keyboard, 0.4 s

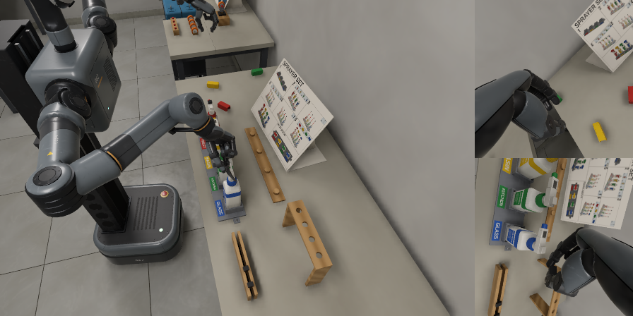R -36 687 548, 28 71 -64, 52 45 73, 4, tips 15 31 123, 25 58 124, 6 45 63, -14 43 56. L -142 636 1335, -1 100 1, -100 -1 -9, 28, tips 17 -24 123, 26 -69 124, 6 -69 124, -13 -40 67. Base. Camera 1720, 0 76 65, 100 0 0

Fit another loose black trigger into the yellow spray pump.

R> a17 r5 w69 k5 q21 j16 x4
